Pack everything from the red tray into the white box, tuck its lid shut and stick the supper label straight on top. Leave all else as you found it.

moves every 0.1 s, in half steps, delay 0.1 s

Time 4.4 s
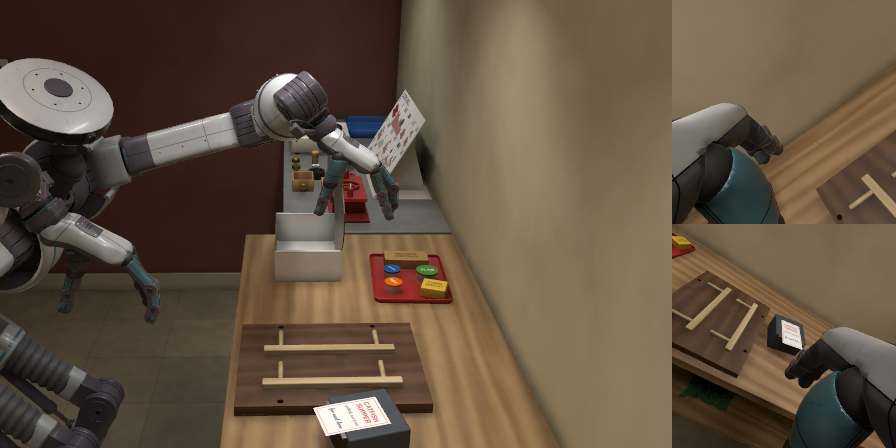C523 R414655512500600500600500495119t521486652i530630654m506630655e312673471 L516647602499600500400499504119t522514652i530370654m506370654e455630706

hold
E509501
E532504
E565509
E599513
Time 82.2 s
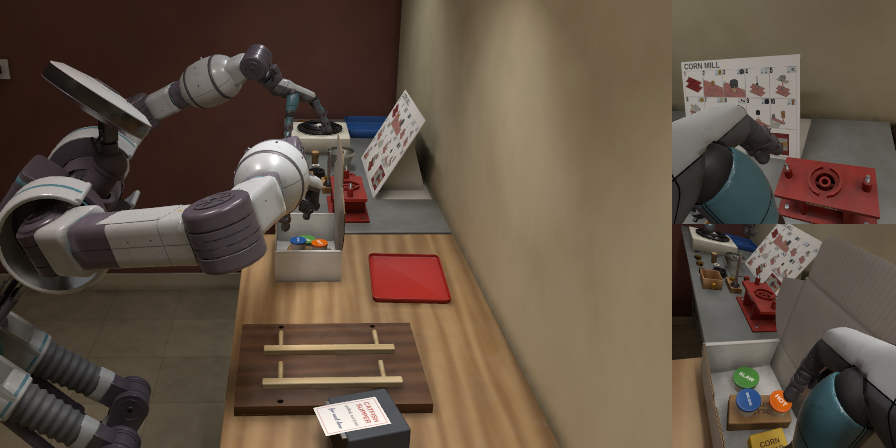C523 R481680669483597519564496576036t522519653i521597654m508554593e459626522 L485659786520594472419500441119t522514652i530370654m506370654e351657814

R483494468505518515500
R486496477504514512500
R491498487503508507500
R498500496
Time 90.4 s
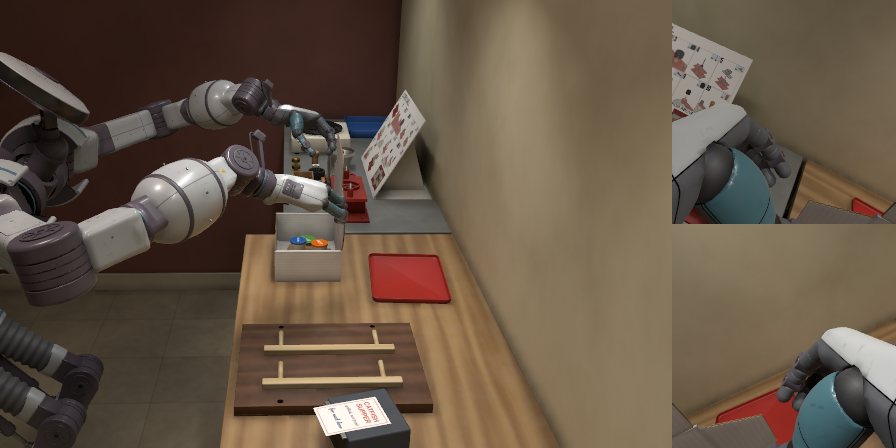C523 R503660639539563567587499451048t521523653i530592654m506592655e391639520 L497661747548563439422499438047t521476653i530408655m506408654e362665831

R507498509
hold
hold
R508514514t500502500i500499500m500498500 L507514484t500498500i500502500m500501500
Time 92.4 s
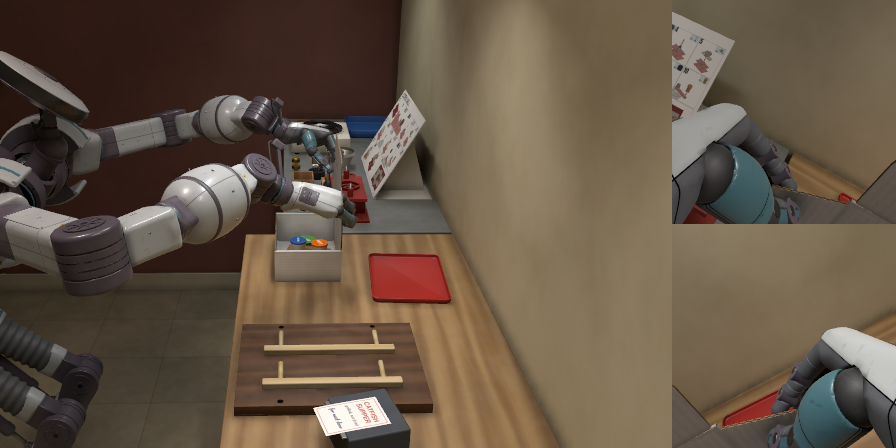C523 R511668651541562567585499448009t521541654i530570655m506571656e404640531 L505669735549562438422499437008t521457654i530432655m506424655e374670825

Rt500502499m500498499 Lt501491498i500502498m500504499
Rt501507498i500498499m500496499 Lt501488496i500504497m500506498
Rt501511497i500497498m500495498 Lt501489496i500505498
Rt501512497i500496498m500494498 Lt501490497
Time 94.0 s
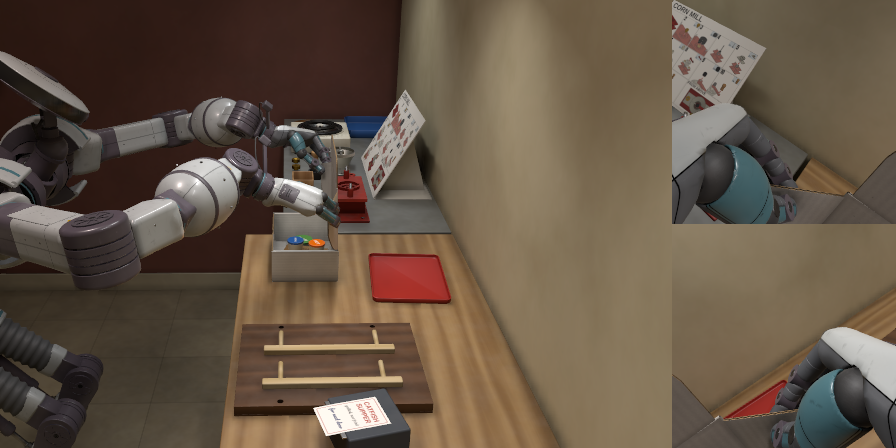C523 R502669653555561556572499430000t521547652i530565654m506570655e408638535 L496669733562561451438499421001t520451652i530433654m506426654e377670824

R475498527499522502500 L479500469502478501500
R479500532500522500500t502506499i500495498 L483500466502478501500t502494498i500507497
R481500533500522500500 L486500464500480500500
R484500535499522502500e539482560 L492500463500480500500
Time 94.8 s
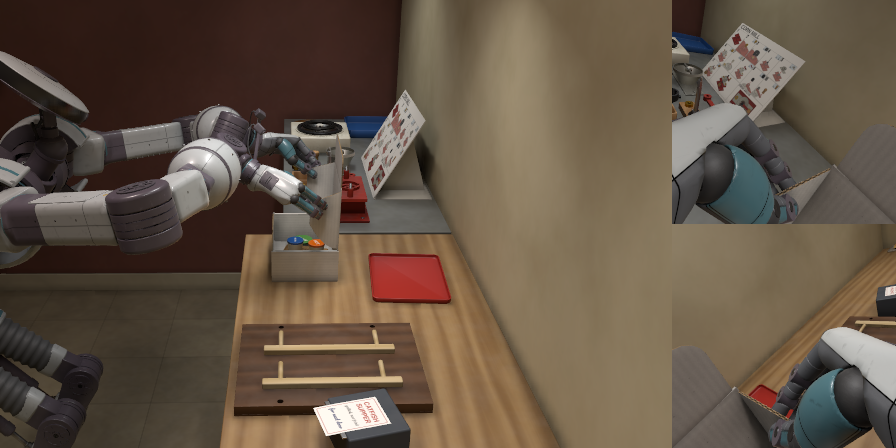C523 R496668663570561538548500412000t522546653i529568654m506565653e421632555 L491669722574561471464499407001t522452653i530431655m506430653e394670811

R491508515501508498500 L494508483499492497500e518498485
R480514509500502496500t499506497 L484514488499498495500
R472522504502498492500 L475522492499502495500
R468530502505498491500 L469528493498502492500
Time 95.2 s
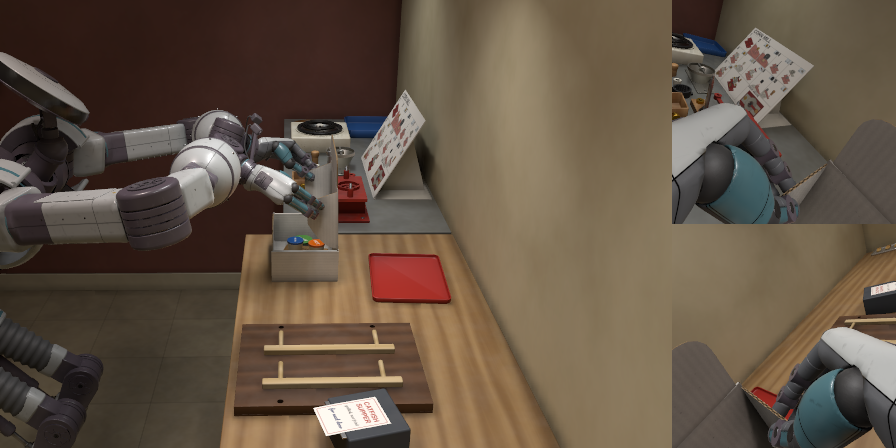C523 R493669664574558534543499410001t523545653i529569655m506566653e424633560 L489670720578558475470500405002t523453653i529431655m506430653e398670807

R467536501505498491500e505540491 L467534492497502489500
R467540501505498491500 L469540493495502488500
R469542500506498490500e511594490 L471542494494502490500e476524516
R474544501504498489500e509604489 L475544495496502491500e477520515
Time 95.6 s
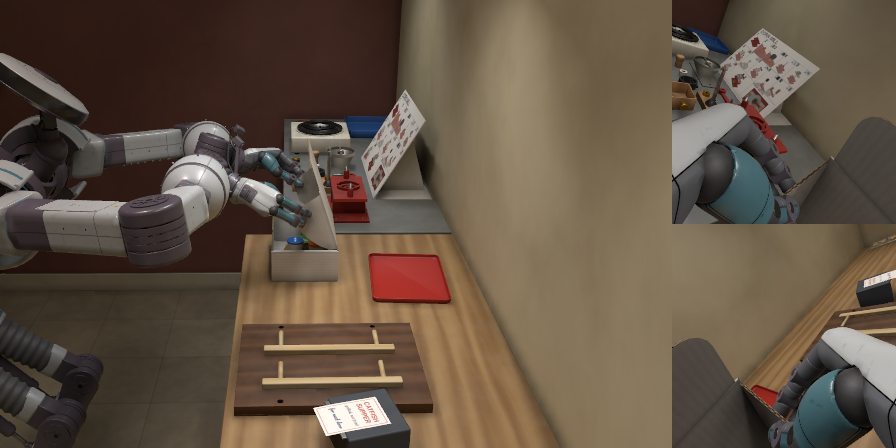C523 R484676664579549537543500410002t522545652i529569655m506566653e425646557 L480676719583549473470500405002t522453653i530431655m506430653e392677811

R478546498504498489500t498506499i500492497m500499500e503592490 L479546497498504492500t499492498
R481546496505496491500e496578484 L482546499496506491500
R484544495505494491500e490572478 L485544502496506491500
R489544496503494490500e488566477 L486544503496506491500
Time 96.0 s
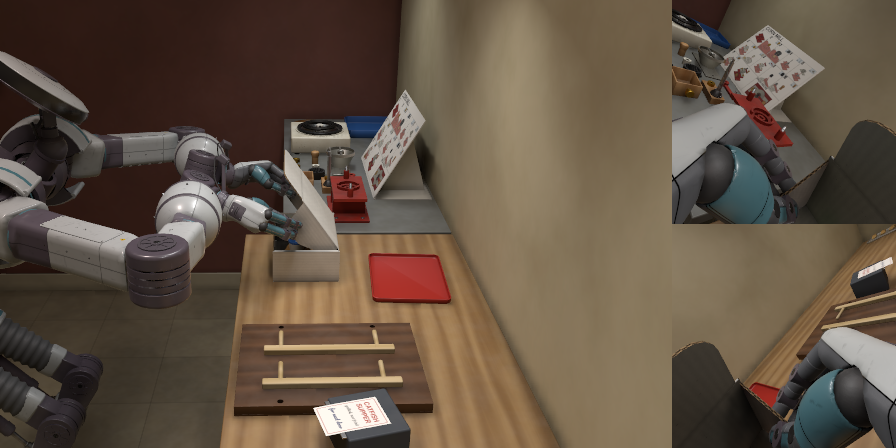C523 R480684663581542540544500410001t521545653i529568654m506565653e425663554 L475684720586541470467499405002t521453653i530431655m506430653e387682815

R490542497505494491500e485558482 L491540504498506492500e467536516
R495536497503494495500t500507498i500492497e486550485 L493536503e473540510
R498528499e490538489 L497528501500504500500e482532503
R500518500e494522494 L500518500
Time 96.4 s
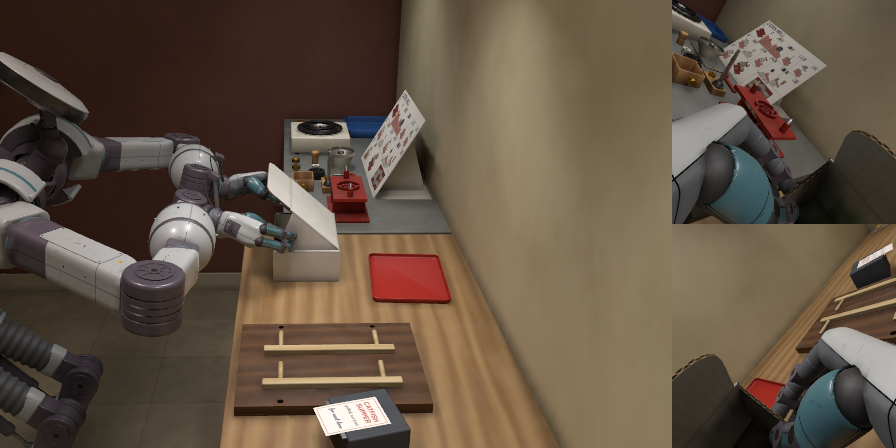C523 R478689662582537543547500412001t520544653i530566654m506566653e422672552 L473690720587537468465500406003t521454653i530432654m506430653e382687817

hold
hold
hold
R502502501500500500500
Rt501509498
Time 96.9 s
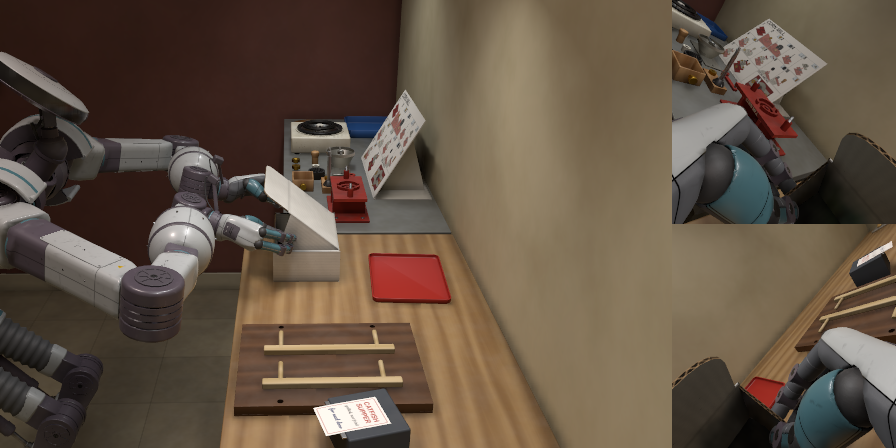C523 R478690662582536543547500412001t520544653i530566654m506565653e422675551 L473691720587537467465500406003t521454653i530432654m506430653e381689817

R502502501
hold
R502500501500500500500
hold
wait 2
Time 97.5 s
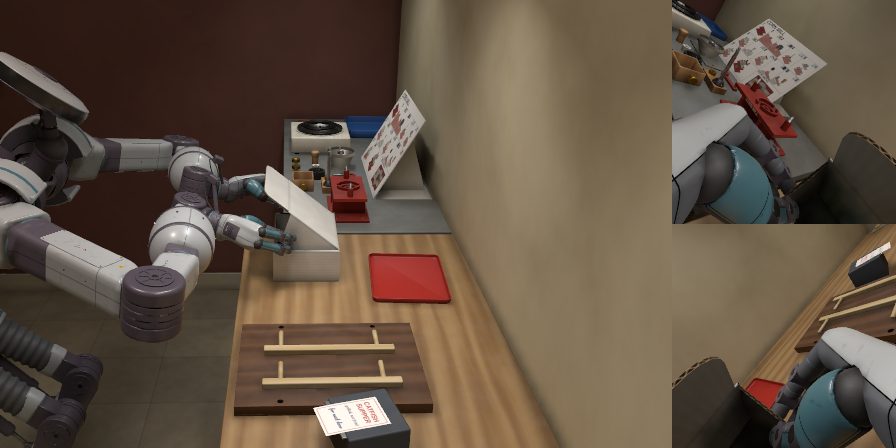C523 R478690662583536543546500411001t520544654i530566654m506565653e422675552 L473691720587537467465500406003t521454653i530432654m506430653e381689817

R502502501t501506498i500495498
R502504501499498502500t500502500i500499500e496510495
R502506501498496503500t500499500i500501500e494516494
Rm500501500
Rt500499500i500501500m500502500
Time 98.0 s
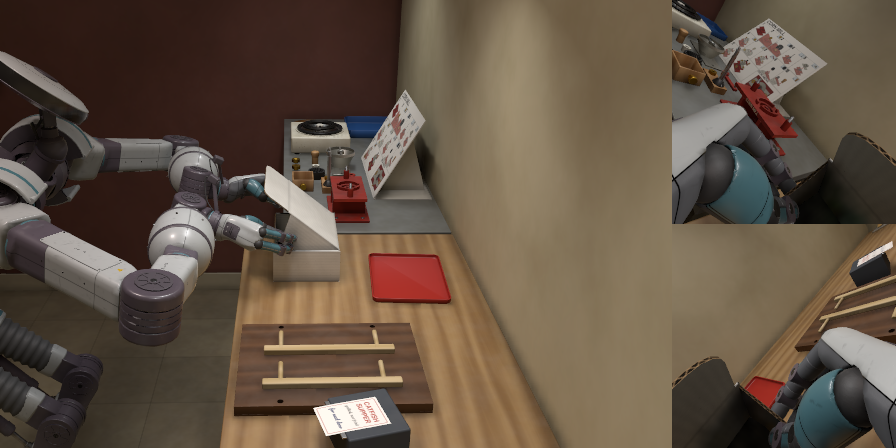C523 R478691662582537544547500412003t521543654i530568654m506565653e421677551 L473691720587537467465500406003t521454653i530432654m506430653e381689817

Rt500499500i500501500
Rt500496500i500503500m500504500
Rt500494500i500509500m500509501
Rt501492499i500513500m500513501
Rm500511501
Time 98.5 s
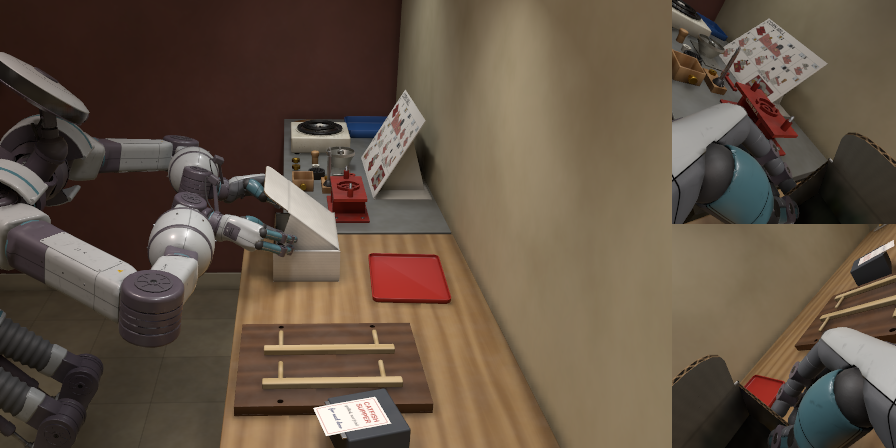C523 R478691662582538544548500412012t520539654i530572654m506571653e421677551 L473691720587537467465500406003t521454653i530432654m506430653e381689817

Ri500505501
Rt500499500
Rm500501500
Re497512501
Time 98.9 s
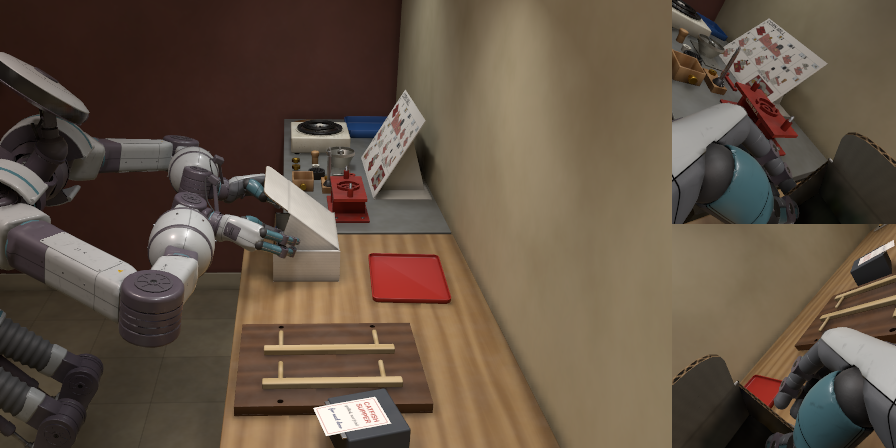C523 R478691662582538544548500412028t521534653i530582655m506582654e421677551 L473691720587537467465500406003t521454653i530432654m506430653e381689817

R500500500e496522500
R498500499e496524500
R495498497e496520500
R485492491
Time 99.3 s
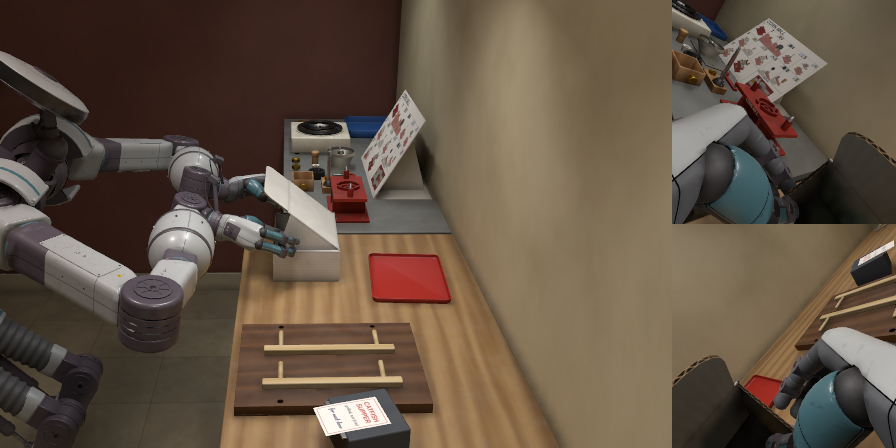C523 R477691662581538544548500412028t521534653i530582655m506582654e421680551 L473691720587537467465500406003t521454653i530432654m506430653e381689817

R471486483
R455480473e487490478
R446468470499500502500e487484478
R452448479498500511500e497468486
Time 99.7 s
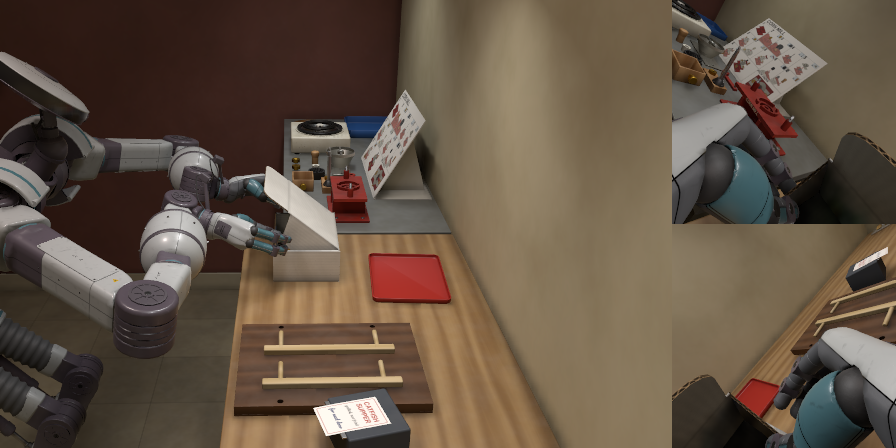C523 R470687657581538544548500412028t521534653i530582655m506582654e418680546 L473691720587537467465500406003t521454653i530432654m506430653e381689817

R463430487496500519500e508438498
R470426499497498521500i500501500e512402503
R475430504497496521500e506386501
R475428506497496524500e502394504
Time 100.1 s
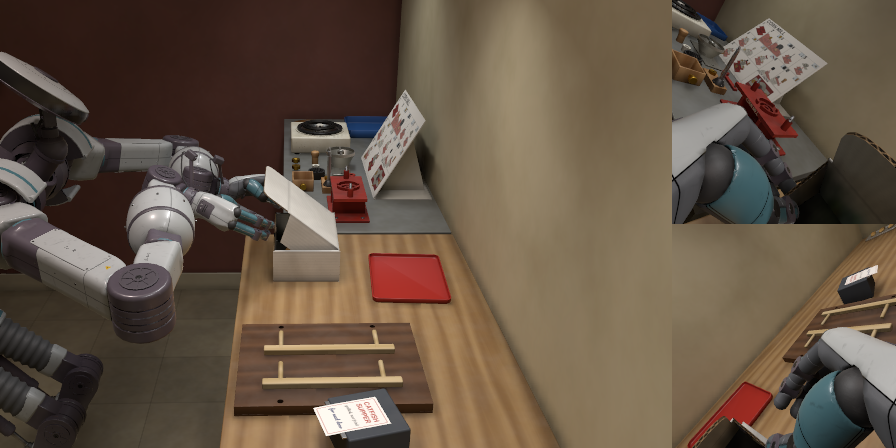C523 R461674655576548544548504413028t521534653i530582655m506582654e419662546 L473691720587537467465500406003t521454653i530432654m506430653e381689817

R473418514497496528500e505402515
R474414529498494534500e506396525
R482418550501490533500e499382532
R490430568506488534500e492374537
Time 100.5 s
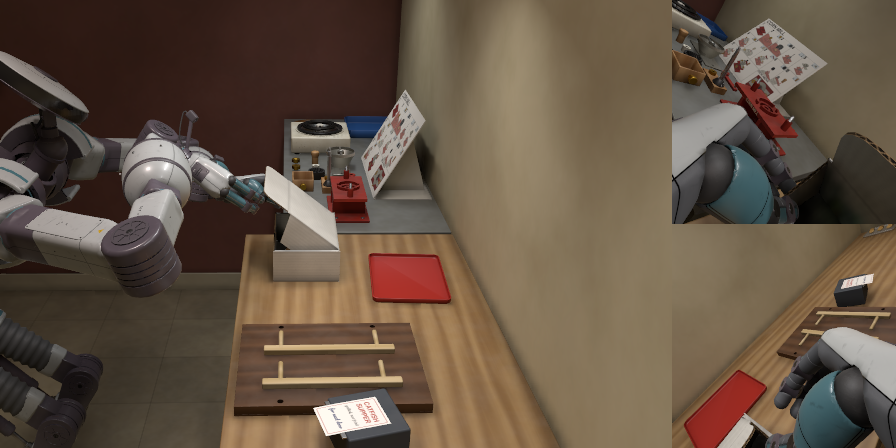C523 R456659659564561546549513414028t521534653i530583655m506582654e420646549 L473691720587537467465500406003t521454653i530432654m506430653e381689817

R497442580508488533500e494390545
R502456587509486531500e509436554
R508472593512486530500e526478562
R512488593513486529500e534504564
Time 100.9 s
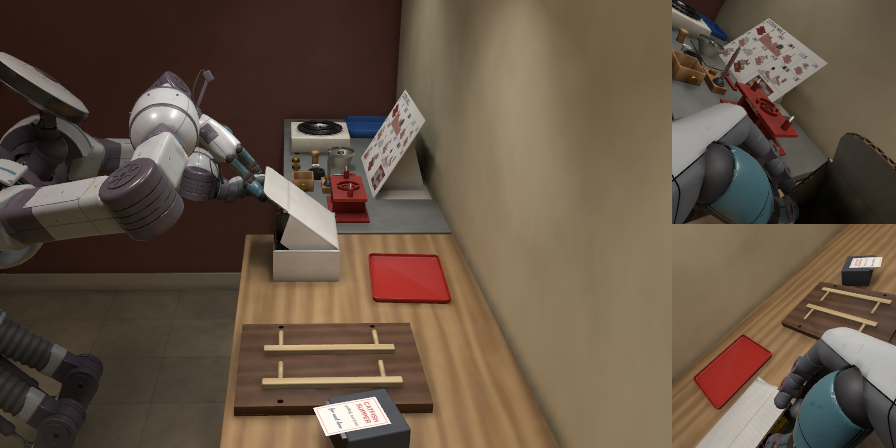C523 R454646675544571554552529419028t521534653i530583655m506582654e420624559 L473692720587537467465500406003t521454653i530432654m506430653e381690817

R513504592515486525500e533516559
R512514582515488523500
R509526563511490516500
R508532542507492511500
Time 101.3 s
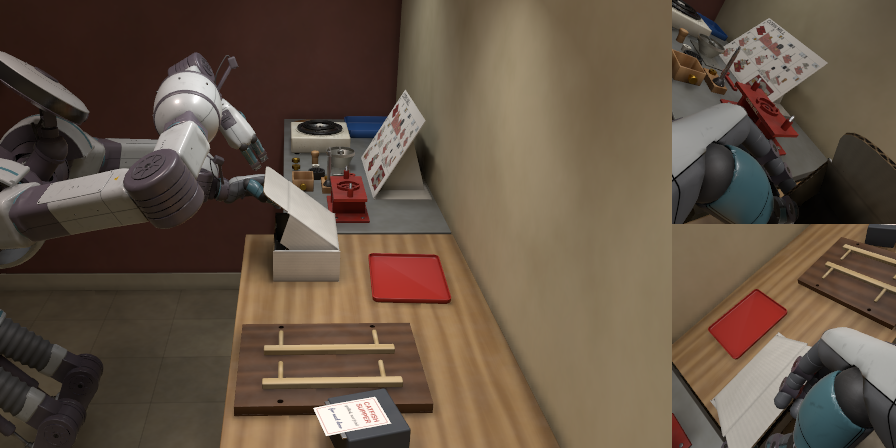C523 R455646695525572564551547428028t521534653i530583655m506582654e427625572 L473692720587537467465500406003t521454653i530432654m506430653e381689817

R505522519
hold
hold
hold
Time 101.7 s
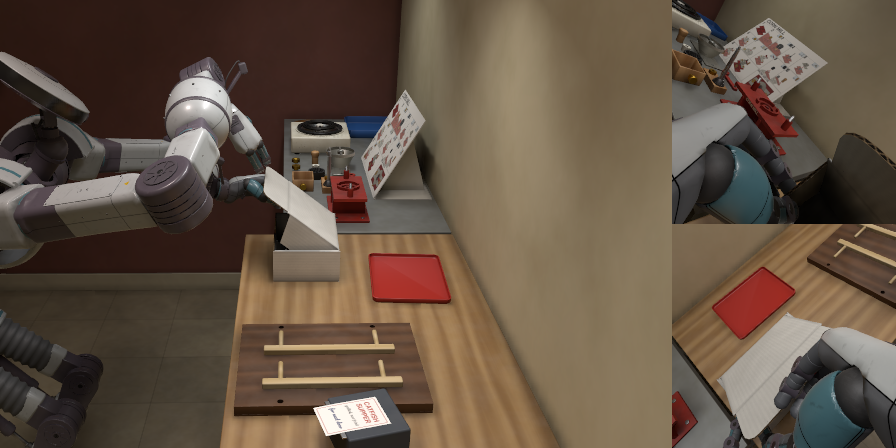C523 R456650701519571567551551431028t521534653i530583655m506582654e430630575 L473692720587537467465500406003t521454653i530432654m506430653e381689817

R504516500 Lt500494498i500505498
R509532501 Lt500499500i500501500e496514500
R509530501500502500500 L500502500t500501500i500499500e494524499
R507520500 L499500502m500499500e494520499
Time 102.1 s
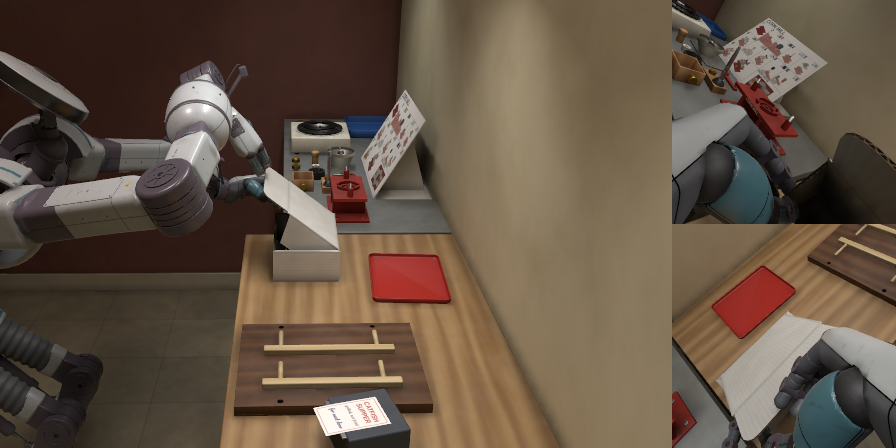C523 R456653701519571567551551431028t521534653i530583655m506582654e430631575 L473692720587537467465500407003t521455653i530432654m506430653e381691817

R502512501 Lt500501500i500499500m500498500
R499512502 L496498502i500499500
R499510502m500503501 L484494507t500503499i500496499m500496500
R502508501m500504502 L470486512499500502500t500507500i500491500m500492501
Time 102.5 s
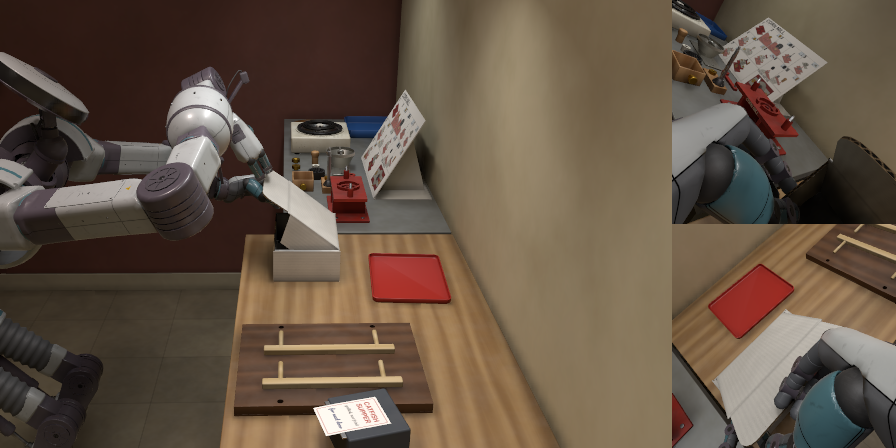C523 R457656701520571567551551431027t521534653i530583655m506580653e431633575 L473691720586538467464500407007t521457654i530430655m506428653e380693817

R502506501m500505502 L456476520496498514500t500511499i500488500m500488501
L450470529495498525500t500512499i500488500m500487501
R499504502m500504501 L480462537495506527500t500511500i500489500m500488501e466448533
L519458546499516525500t500510500i500489500m500488500e450438540
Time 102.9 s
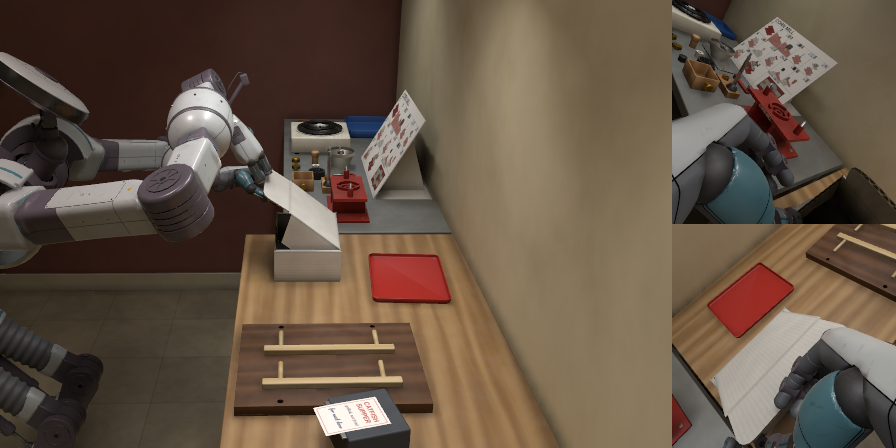C523 R457657701520571567551551431028t521534653i530582655m506581655e431633575 L464687725583545467465494406030t521467653i530418654m506416654e376689821

R500504500i500499500 L544456552500522523500t500510500i500489500m500489500
R500504500 L551454551497526524500t500510500i500489500m500489500
L557456545497526524500t500511500i500489500m500489500
R500504500 L562460537497526524500t500511500i500489500m500489500
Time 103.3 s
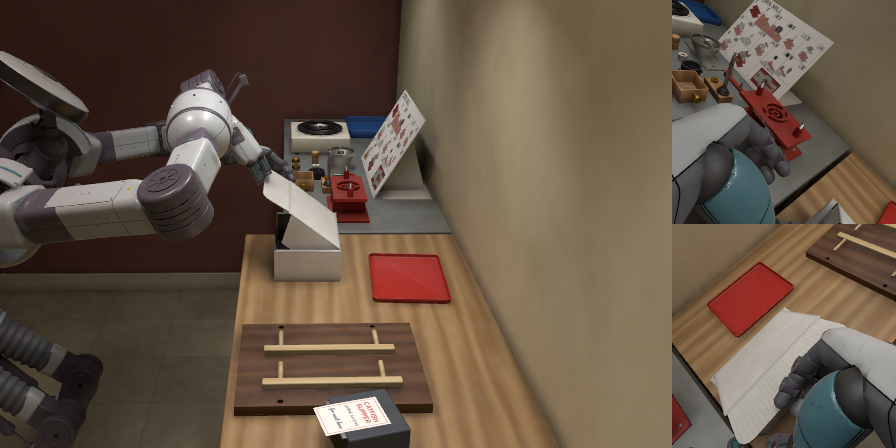C523 R456657701520571567551551431028t521534653i530582655m506583655e431633575 L472678735565560454452485413060t521481653i530402654m506400654e366676829

Ri499499499 L568470522497526524500t500511500i500489500m500489500e523476493
R500504500 L575478507497526524500t500511500i500489500m500489500
Rm500502500 L583490486496524526500t501510500i500491500m500491500
R500504500 L587502468496524526500m500495500
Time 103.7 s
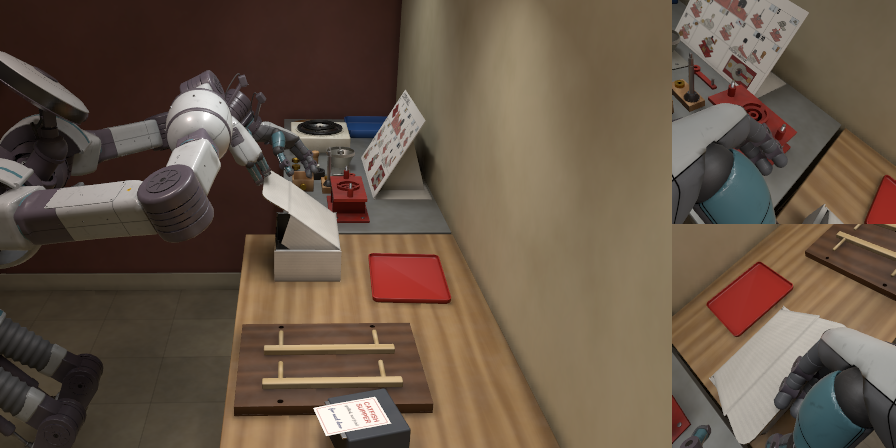C523 R456658701520571567551551431028t521534653i530582654m506583655e431634575 L484673738546568443442475423085t521494653i530390654m506387654e371673826

Rm500499499 L579514449498524527500m500499500
R500504500i500502501m500498499 L566522439499522525500t500501500i500499500m500501500e588492438
R500504500500500500500 L555526430499520525500
Ri500503501m500499500 L545530429501520526500
